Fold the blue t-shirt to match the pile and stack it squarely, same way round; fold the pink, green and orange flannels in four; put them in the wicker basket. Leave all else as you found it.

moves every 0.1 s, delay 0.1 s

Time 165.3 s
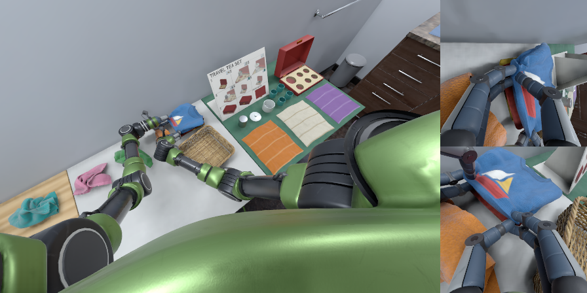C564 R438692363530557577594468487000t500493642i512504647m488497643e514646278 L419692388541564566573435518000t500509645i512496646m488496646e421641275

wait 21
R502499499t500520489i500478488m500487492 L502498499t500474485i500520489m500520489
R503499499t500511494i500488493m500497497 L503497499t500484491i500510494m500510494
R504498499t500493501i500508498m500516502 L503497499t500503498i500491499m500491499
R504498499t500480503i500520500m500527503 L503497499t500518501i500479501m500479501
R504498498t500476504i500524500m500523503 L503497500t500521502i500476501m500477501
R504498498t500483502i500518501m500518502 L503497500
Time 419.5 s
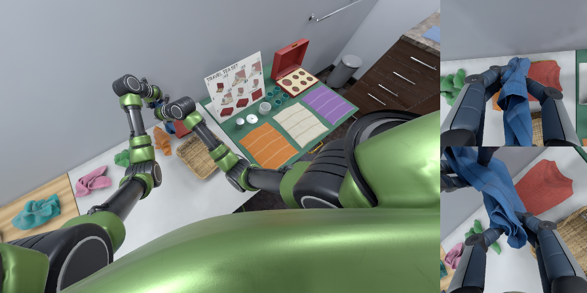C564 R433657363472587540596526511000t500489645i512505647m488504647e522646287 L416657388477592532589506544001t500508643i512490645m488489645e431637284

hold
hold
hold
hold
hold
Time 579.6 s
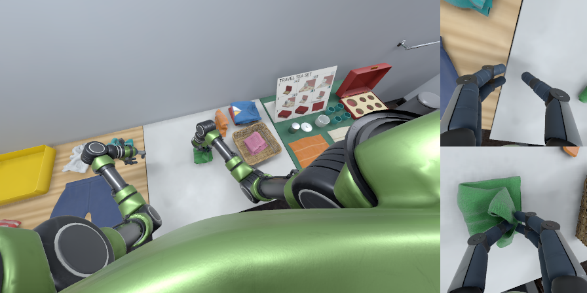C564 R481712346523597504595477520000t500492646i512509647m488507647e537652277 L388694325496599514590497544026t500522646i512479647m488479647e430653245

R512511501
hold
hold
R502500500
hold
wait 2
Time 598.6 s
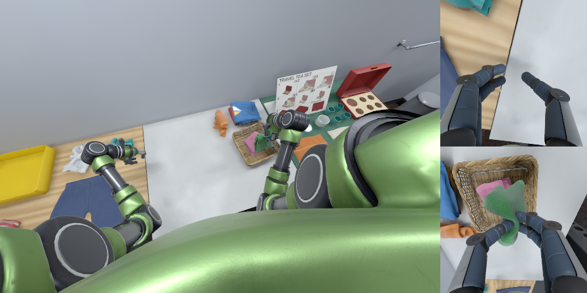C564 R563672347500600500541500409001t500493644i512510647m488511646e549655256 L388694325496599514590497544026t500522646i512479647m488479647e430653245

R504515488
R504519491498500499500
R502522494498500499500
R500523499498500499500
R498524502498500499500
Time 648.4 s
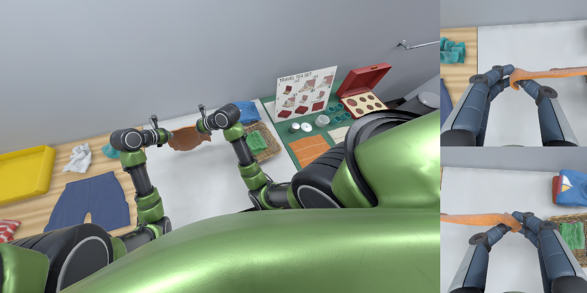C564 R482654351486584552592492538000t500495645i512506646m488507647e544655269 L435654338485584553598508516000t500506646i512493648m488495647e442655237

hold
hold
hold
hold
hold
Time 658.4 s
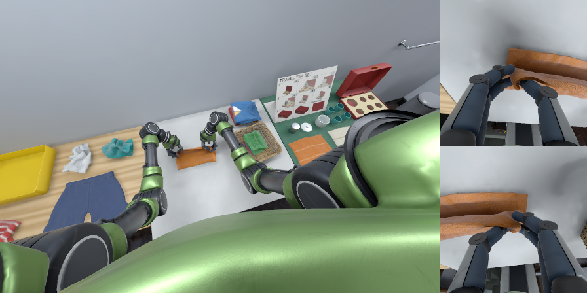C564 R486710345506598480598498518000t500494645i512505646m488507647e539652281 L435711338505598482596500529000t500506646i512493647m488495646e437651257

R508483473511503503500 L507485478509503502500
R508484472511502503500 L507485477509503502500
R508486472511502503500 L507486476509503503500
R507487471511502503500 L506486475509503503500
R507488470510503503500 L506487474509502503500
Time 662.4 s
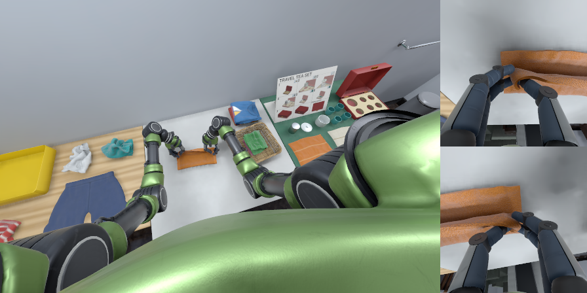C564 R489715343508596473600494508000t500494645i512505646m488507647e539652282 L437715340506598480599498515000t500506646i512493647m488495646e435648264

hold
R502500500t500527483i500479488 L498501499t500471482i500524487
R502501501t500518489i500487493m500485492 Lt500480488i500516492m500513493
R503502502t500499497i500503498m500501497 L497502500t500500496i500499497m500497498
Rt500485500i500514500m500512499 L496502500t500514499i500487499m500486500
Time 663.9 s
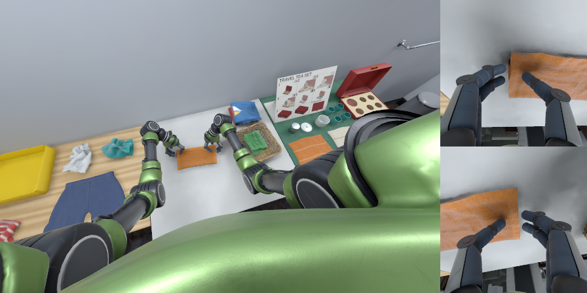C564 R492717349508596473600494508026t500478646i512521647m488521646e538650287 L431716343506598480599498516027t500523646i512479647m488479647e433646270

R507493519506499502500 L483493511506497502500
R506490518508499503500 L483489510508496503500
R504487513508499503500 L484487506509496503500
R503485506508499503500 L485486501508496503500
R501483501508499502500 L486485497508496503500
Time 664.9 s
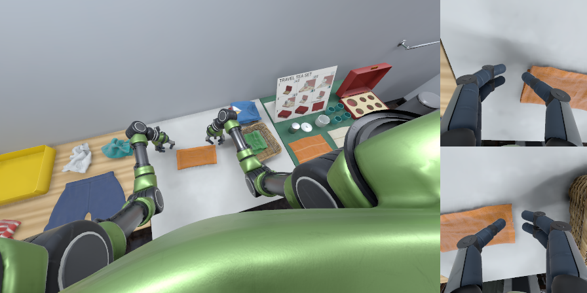C564 R494706357502600494600499510026t500478646i512521647m488521646e542652281 L418706346500600500597500526027t500523646i512479647m488479647e432649260

R499492497 L495492498
L498496498
R500498499501500500500
hold
hold
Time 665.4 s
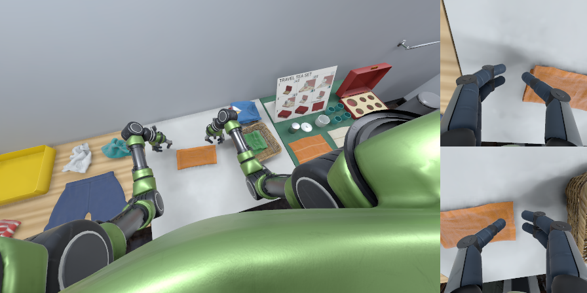C564 R493703356501600497599499510026t500478646i512521647m488521646e542653279 L416704346499600503596500527027t500523646i512479647m488479647e432650259

hold
R495499496t500498500i500502500m500502500 L496497495501498500500t500508500i500492500m500492500
R489499493500499500500 L491495490502497500500t500509500i500491500m500491500
R480500487501498499500m500501500 L484492484503495500500i500492500
R473500483502498499500 L479490478503494500500
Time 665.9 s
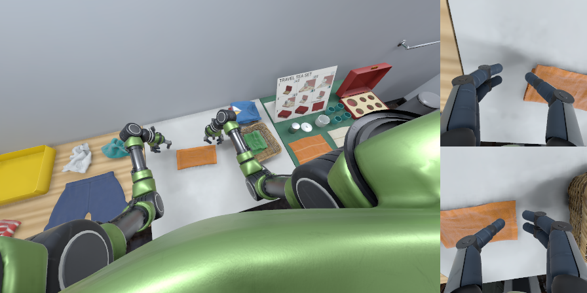C564 R490703354502600497599499511030t500476646i512523647m488523646e541653279 L414703343499600505595500530042t500530646i512471647m488471647e432651256

R467500480502498498500 L476487474504492500500
R464499480502498498500 L475487471504491501500
R461499480502497498500 L476486470505491501500
R461499481502497498500 L477487470504491501500
R460500482 L478487470504491500500
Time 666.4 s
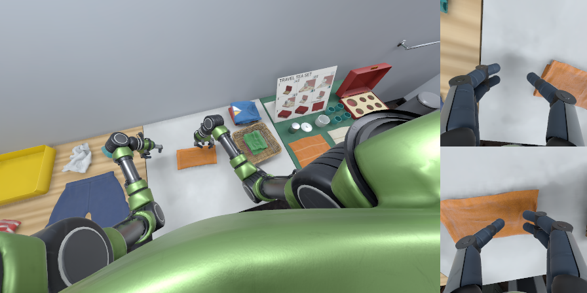C564 R475703347505600500599495515030t500476646i512523647m488523646e538652278 L404698332497599511591498541045t500531646i512470647m488470647e434653246

R459501483501499499500 L479487470503491500500
R458502484501499499500 L481487470503491500500
R458504484501499498500 L482487470503491500500
R458506484 L483487470503491500500
R458508484500499498500 L484487469503491500500
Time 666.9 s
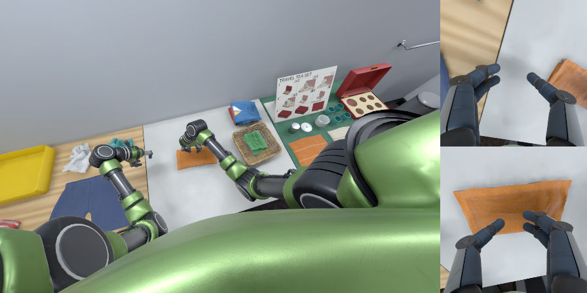C564 R457705340508600502598492516030t500476646i512523647m488523646e530651280 L395692320496599515585495553045t500531646i512470647m488470647e437655238

R460509485 L486487469502491500500
R462510486500499499500 L488488469502491500500
R465514487501499499500 L490488466502491499500
R467519488501499499500 L491488464503491499500
R474525490 L494489467503491499500
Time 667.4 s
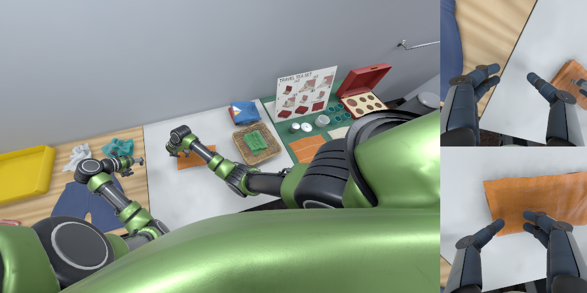C564 R441710335511599502598489517030t500476646i512523647m488523646e520647283 L390687307495598518577492563045t500531646i512470647m488470647e443655231

R481528492500500499500 L496491474502492499500
R490526495 L499495484
R496520498 L500497492
R500513500
R501507500
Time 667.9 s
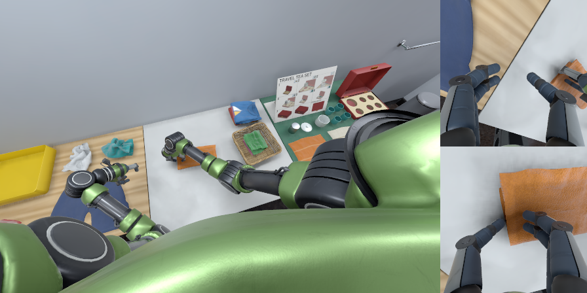C564 R436720333512599502598488517030t500476646i512523647m488523646e515644285 L388685300495598520572490568045t500531646i512470647m488470647e446655229

hold
R501501499
hold
Ri500499500
hold
Rt500499500
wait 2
L502499500
hold
Rt500498501
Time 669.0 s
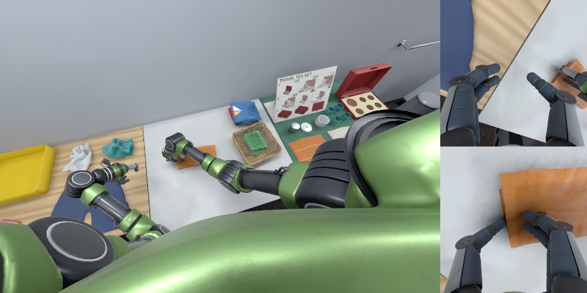C564 R436721333512599502598488517030t500476645i512523646m488523646e514644286 L388685300495598520573490568045t500531646i512470647m488470647e446655229

hold
hold
R502501499500499499500t500504500i500495500m500495500
R503501500501499498500t500505500
R503501500501500497500t500505500i500495500
R504501500501500497500t500505500i500495500m500495500
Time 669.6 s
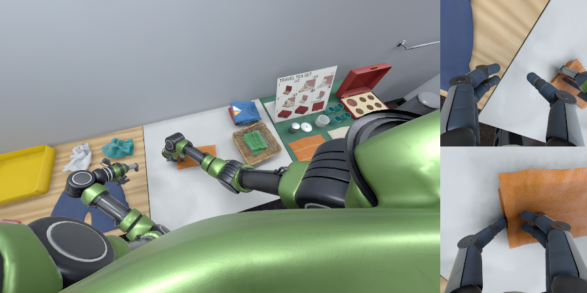C564 R436721333513599503597486518022t500481645i512520647m488519646e514644286 L388685300495598520573490568045t500531646i512470647m488470647e446655229

R504501499500500496500t500505500i500495500m500495500
R504501499501500496500t500505500i500495500m500495500
R503500499501500495500t500505500i500495500m500495500
R503500499501500494500t500505500i500495500m500495500
R502501499501500492500t500505500i500494500m500495500
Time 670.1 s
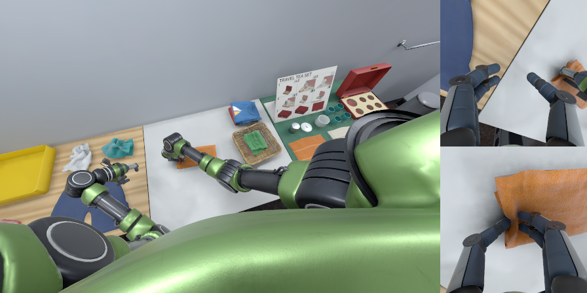C564 R437721334520598504596480518009t500488645i512514647m488514647e512643286 L388685300495598520573490568045t500531646i512470647m488470647e446655229

R502501499501500491500t500505500i500494500m500494500
Rt500505500i500493500m500494500
R503501499501500496500t500501500i500492499m500493499
Rt500501499i500496498m500491498
Rt500513494i500488495m500488495
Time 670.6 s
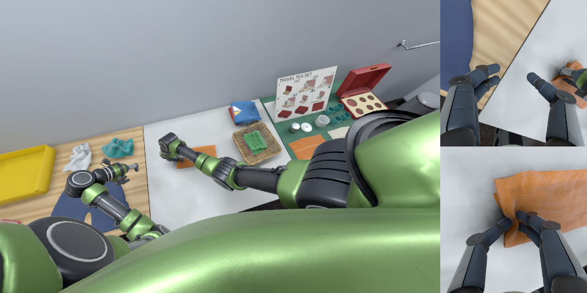C564 R437721334528596505594472517006t500488647i512511648m488511648e508640288 L388685301495598520573490568045t500531646i512470647m488470647e446655229

Rt500524488i500481491m500481491
Rt500531482i500475487m500476487
hold
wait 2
R503498499500500501500
R505496499499500502500
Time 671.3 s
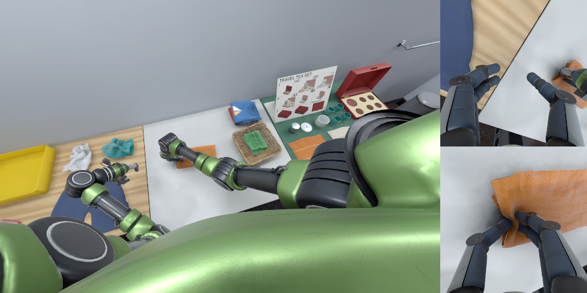C564 R437721334528596505594472517002t500490646i512509647m488510648e508641287 L388685300495598520573490568045t500531646i512470647m488470647e446655229

R507492500499500503500
R508489501499500504500
R510486501499500505500
R512485501499500505500
R512484501499500505500
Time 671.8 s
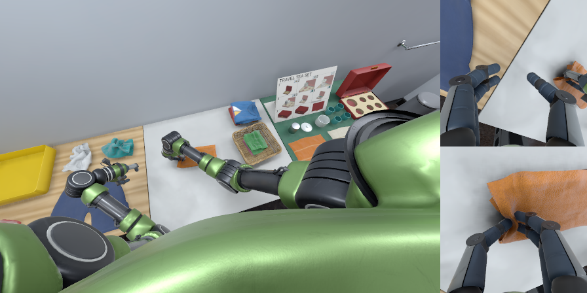C564 R440717334522597504596477518002t500490646i512509647m488510647e514644285 L388685300495598520573490568045t500531646i512470647m488470647e446655229

R512484502499500504500
R512486502499500504500
R512487502500500504500
R511489501500500503500
R508491501500500502500
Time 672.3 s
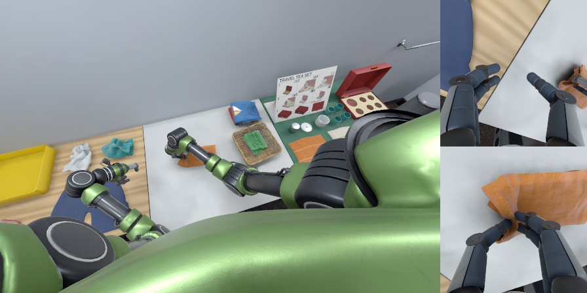C564 R445711335517599503597483518001t500491645i512509647m488509647e521647283 L388685300495598520573490568045t500531646i512470647m488470647e446655229

R505494500
hold
hold
hold
R504496500500500501500
R507492501
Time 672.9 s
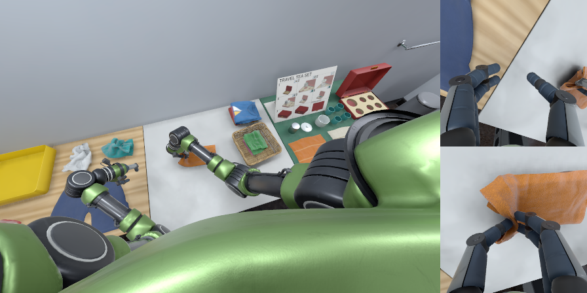C564 R446710335516599503597484518001t500491645i512509647m488508647e522648282 L388685300495598520573490568045t500531646i512470647m488470647e446655229

R512487501500500502500
R515484502499500503500
R520483503499501504500
R522484504499501504500
R525486504499501504500
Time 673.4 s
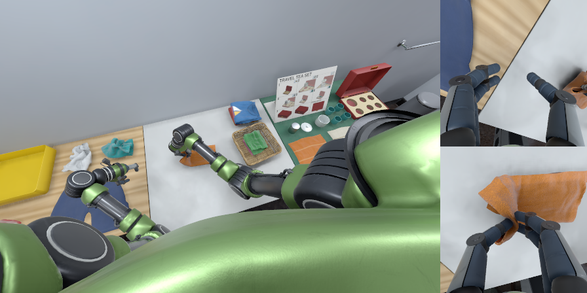C564 R451704336512599502598488517001t500491645i512509647m488508647e527650280 L388685300495598520573490568045t500531646i512470647m488470647e446655229

R526488504499501504500
R528490504499501504500
R529492505500501504500
R529494504499501504500
R528497504499501505500
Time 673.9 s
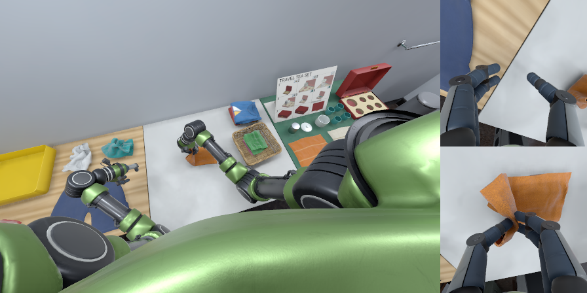C564 R462700338506600501599494516001t500491645i512508647m488508647e535652277 L388685300495598520573490568045t500531646i512470647m488470647e446655229

R527502504499501505500
R527508504499501505500
R526513504499501505500
R526517503499501505500
R525518503500501505500
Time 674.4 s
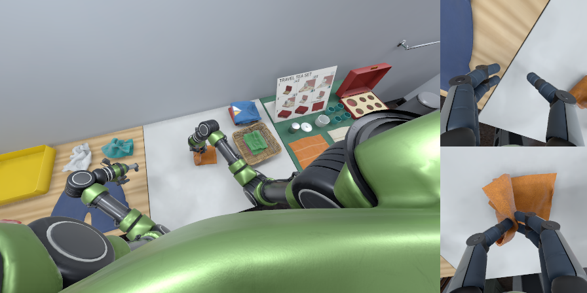C564 R472702340499600499599502515000t500491645i512508646m488508647e541654272 L388685300495598520573490568045t500531646i512470647m488470647e446655229

R524518503500501505500
R523518503500501505500
R522518503500501505500
R521518503500501505500
R519516503500501505500
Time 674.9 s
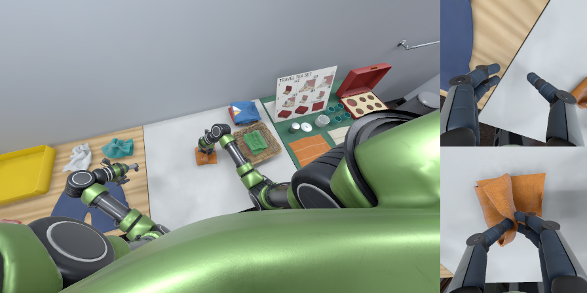C564 R482710341491600499599509513000t500491645i512508646m488508647e546655268 L388685300495598520573490568045t500531646i512470647m488470647e446655229

R516515502499501504500
R512511502
R507507501
hold
hold
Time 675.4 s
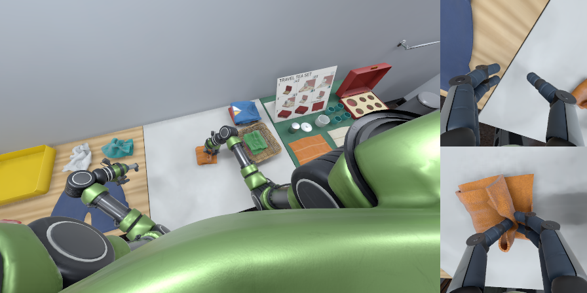C564 R487715342487599498598513512000t500491645i512508646m488508647e547655267 L388685300495598520573490568045t500531646i512470647m488470647e446655229

hold
R502499499500500501500i500478489
R504500499t500519489i500486493m500486493
R505500499500500502500t500500497i500502498m500502498
R506500500500500502500t500487500i500513500m500513500
R506500500t500485500i500515500m500515500
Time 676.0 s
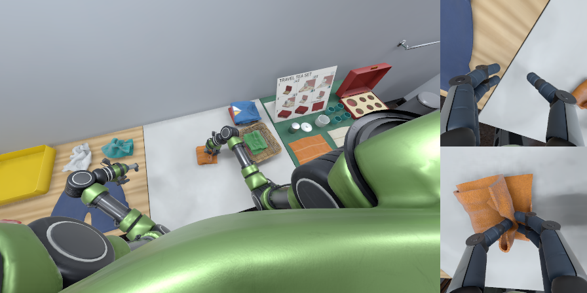C564 R488716342485599498598515512004t500489644i512510646m488510646e547655266 L388685300495598520573490568045t500531646i512470647m488470647e446655229

R506500499500500502500t500485502i500514501m500513501
R505500499t500494500i500506500m500506500
R505500499t500499500i500501500m500501500
R507501500500500501500
R509501500t500505499i500496499m500496499
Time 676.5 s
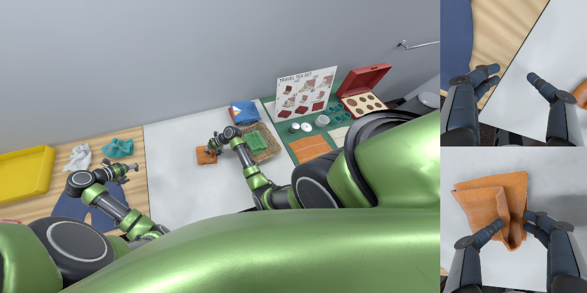C564 R490716342483599498598517512032t500475645i512524646m488523646e548655265 L388685300495598520573490568045t500531646i512470647m488470647e446655229

R513501500t500510497i500493498m500492498
R515501501t500512497i500491498m500491498
R519499502500500499500t500507498i500495499m500494499
R521497504500500498500t500492503i500505502m500506502
R518494504500500496500t500490503m500508502
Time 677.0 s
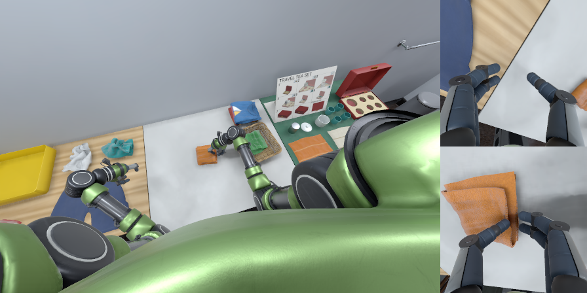C564 R496716343483599498598517512012t500486642i512516645m488515645e548655264 L388685300495598520573490568045t500531646i512470647m488470647e446655229

R514491503501500495500
R507487501501500495500
R502484500501500495500
R496482499501500495500
R494481499501500495500
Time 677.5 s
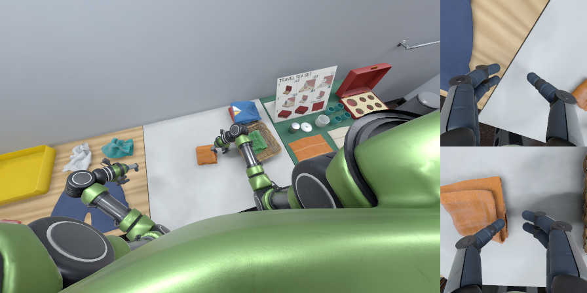C564 R500712344490599499599510512029t500476645i512522647m488523647e548655264 L388685300495598520573490568045t500531646i512470647m488470647e446655229

R492482499500500496500
R493485499500500497500
R495490499500500498500
hold
hold
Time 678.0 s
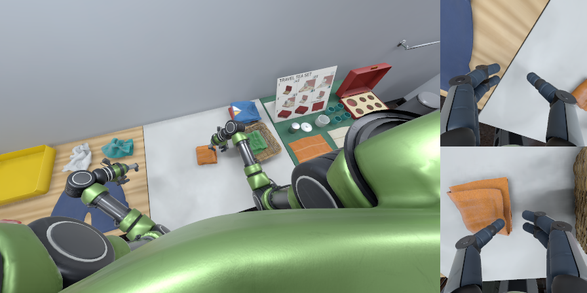C564 R498706344495600499599505512029t500476645i512522647m488523647e548655266 L388685300495598520573490568045t500531646i512470647m488470647e446655229

hold
R495498499500500499500t500499500i500502500m500501500
R490497498500500498500
R483495497501499497500t500499500m500501500
R479495496501499496500
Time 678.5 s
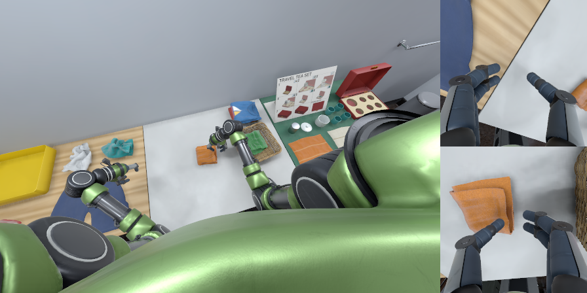C564 R495705344497600499599503512031t500475645i512524647m488523647e547655267 L388685300495598520573490568045t500531646i512470647m488470647e446655229

R475495496501498495500
R473496496501498494500
R471498496501498494500
R471499496501498494500
R470501495501499494500
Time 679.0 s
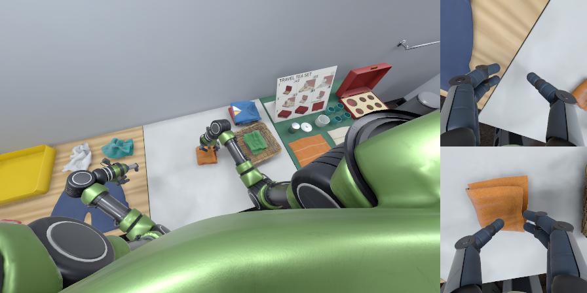C564 R483704343506600501599494515032t500475645i512524647m488524647e543654271 L388685300495598520573490568045t500531646i512470647m488470647e446655229

R469503495501499494500
R468506495501499494500
R468509495502499494500
R472512495501499494500
R476515496501499494500
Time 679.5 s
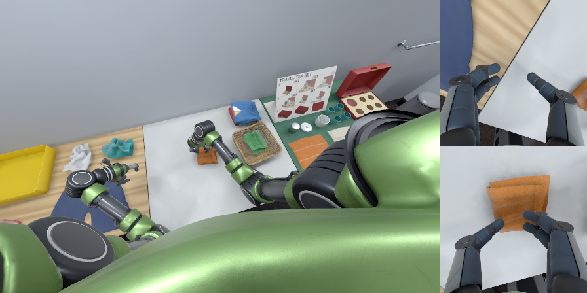C564 R471707341515599502597485516032t500475645i512524647m488524647e535652277 L388685300495598520573490568045t500531646i512470647m488470647e446655229

R484518497501499496500
R491522498
R496524498501500499500
R499524499
R500520499
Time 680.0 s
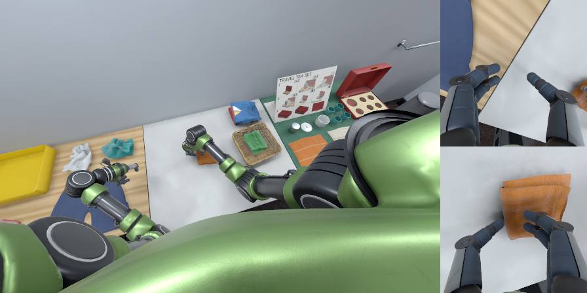C564 R466716340520598503597480517032t500475645i512524647m488524647e532651279 L388685300495598520573490568045t500531646i512470647m488470647e446655229

R501515499
R501509499
R501506499
hold
hold
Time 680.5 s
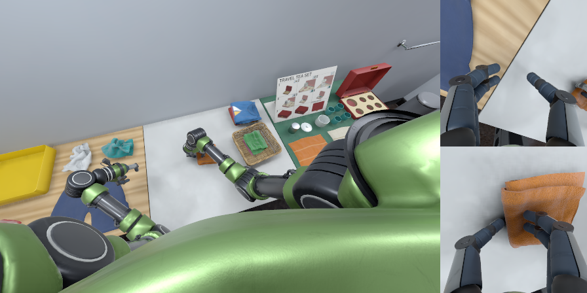C564 R466720340520598504597480517032t500475645i512524647m488524646e531651279 L388685300495598520573490568045t500531646i512470647m488470647e446655229

Ri500499500
hold
R501501499
Rm500501500
Rt500505500i500495500m500496500
R502501499500500499500
R503501500500500497500t500505500
R504501500500500496500t500505500i500495500m500495500
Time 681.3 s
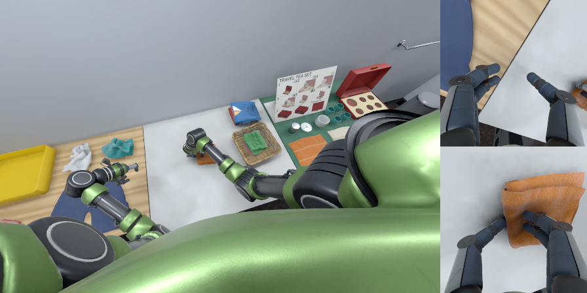C564 R466720340521598504596478517025t500480645i512522647m488522646e531651280 L388685301495598520573490568045t500531646i512470647m488470647e446655229

R504501500501500496500t500505500i500495500
R504501500501500495500t500505500i500495500m500495500
R503501499501500494500t500505500i500495500m500495500
R503501499501500493500t500505500i500495500m500495500
R503502499501500492500t500505500i500494500m500495500
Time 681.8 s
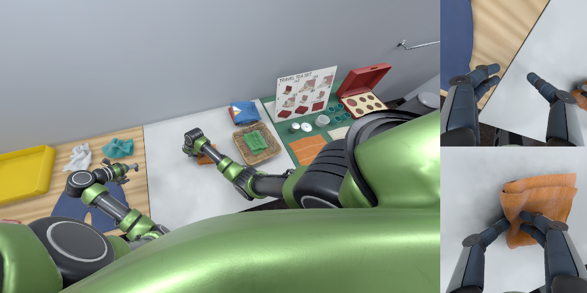C564 R467720341529596505594471516013t500487646i512517647m488517647e529650281 L388685301495598520573490568045t500531646i512470647m488470647e446655229

R503502500502500490500t500505500i500494500m500495500
R503501500502500491500t500506500i500493500m500494500
R503501499t500506499i500493499m500494499
Rt500501499i500491499m500493499
R503501499500500499500i500496498m500492499
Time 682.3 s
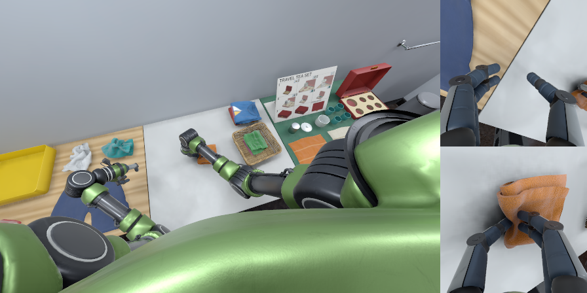C564 R468720341539592507591461516008t500489647i512514648m488514648e526649282 L388685301495598520573490568045t500531646i512470647m488470647e446655229

Rt500508497i500492497m500494498
Rt500520491i500485493m500487494
Rt500528484i500478489m500480489
Rt500529482i500475487m500477488
Rt500527483
Ri500476488
hold
R503499499499500502500
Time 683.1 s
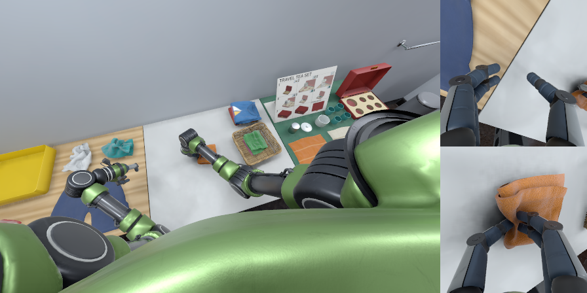C564 R468720341539592507590460516003t500492645i512512647m488512647e525649282 L388685300495598520573490568045t500531646i512470647m488470647e446655229

R504495499499501503500
R507491499499501505500
R509487499499501506500
R511484500499501507500
R511481501499502507500
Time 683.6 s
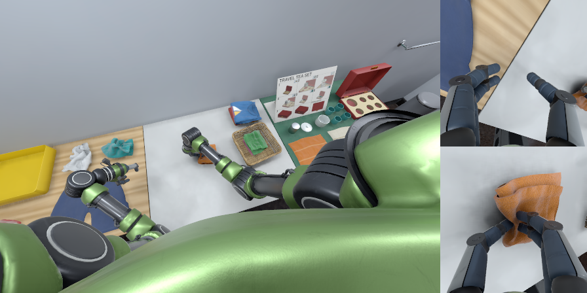C564 R470717341533594506593466515003t500492645i512512647m488512647e530651280 L388685300495598520573490568045t500531646i512470647m488470647e446655229

R511481501499502507500
R512480501499502507500
R512482500499502506500
R511483501499502506500
R510486500499502505500
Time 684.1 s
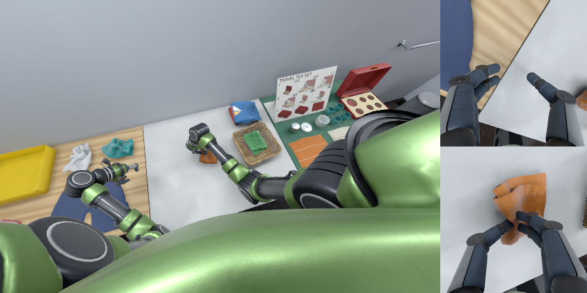C564 R474709341524597503596476513003t500492645i512512647m488512647e535652276 L388685300495598520573490568045t500531646i512470647m488470647e446655229

R507489501t500527484
R505493500
hold
hold
hold
